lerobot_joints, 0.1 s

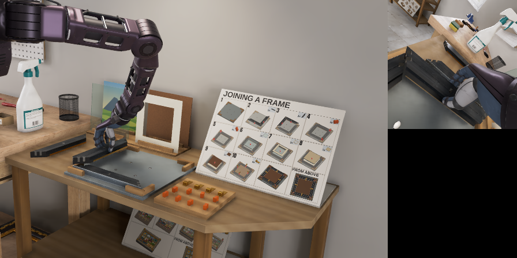R joints 85 47 -142 89 -9 19 69, 421 -196 47, -1 1 -100, 23 97 1, 31, tips 12 17 104, 17 61 106, 3 61 105, -11 61 102, -23 57 92. Torso joints 832. Base. Camera -920 -857 585, 92 24 -29, 27 -96 6
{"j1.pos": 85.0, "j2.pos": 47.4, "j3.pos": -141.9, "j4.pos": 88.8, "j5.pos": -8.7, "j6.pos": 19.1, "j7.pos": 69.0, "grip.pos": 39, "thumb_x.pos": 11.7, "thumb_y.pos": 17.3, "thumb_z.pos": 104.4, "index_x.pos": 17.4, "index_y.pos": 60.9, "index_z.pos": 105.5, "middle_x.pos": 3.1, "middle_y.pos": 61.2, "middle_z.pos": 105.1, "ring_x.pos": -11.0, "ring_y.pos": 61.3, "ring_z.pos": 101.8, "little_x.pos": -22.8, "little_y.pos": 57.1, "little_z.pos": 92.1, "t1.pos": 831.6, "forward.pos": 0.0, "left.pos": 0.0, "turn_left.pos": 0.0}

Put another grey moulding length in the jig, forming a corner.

{"j1.pos": 83.4, "j2.pos": 48.2, "j3.pos": -139.9, "j4.pos": 88.2, "j5.pos": -12.2, "j6.pos": 19.4, "j7.pos": 71.3, "grip.pos": 20, "thumb_x.pos": 11.7, "thumb_y.pos": 39.3, "thumb_z.pos": 98.5, "index_x.pos": 16.9, "index_y.pos": 47.4, "index_z.pos": 102.5, "middle_x.pos": 3.4, "middle_y.pos": 54.9, "middle_z.pos": 103.6, "ring_x.pos": -10.7, "ring_y.pos": 58.1, "ring_z.pos": 101.1, "little_x.pos": -22.6, "little_y.pos": 57.5, "little_z.pos": 92.1, "t1.pos": 831.5, "forward.pos": -0.1, "left.pos": -0.2, "turn_left.pos": 0.0}
